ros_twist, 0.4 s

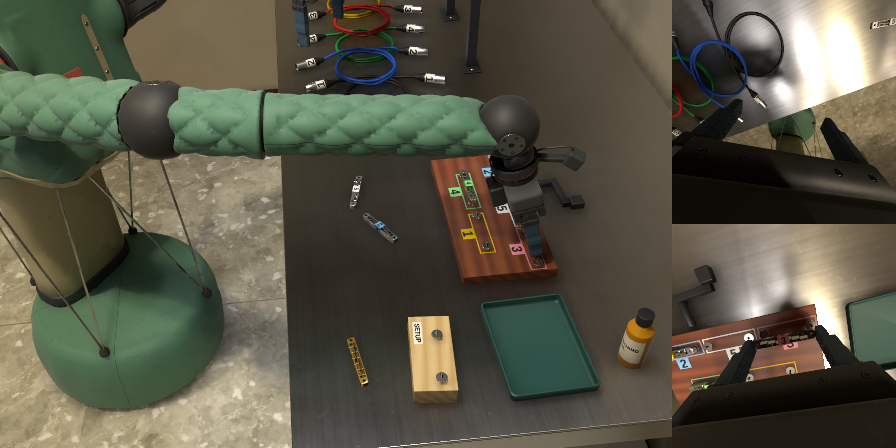R 1105 25 60, 20 15 -97, 59 -81 -1, 83. L 600 230 196, 0 0 -100, 0 -100 0, 110. Camera 1335 -840 882, -42 60 -68, 85 52 -6

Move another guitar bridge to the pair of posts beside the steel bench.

right_twist: {linear: {x: 0.011, y: 0.002, z: -0.021}, angular: {x: 0.00, y: 0.00, z: 0.00}}
right_gripper: {position: 0.074}
left_twist: {linear: {x: -0.002, y: 0.000, z: 0.001}, angular: {x: 0.00, y: 0.00, z: 0.00}}
left_gripper: {position: 0.110}
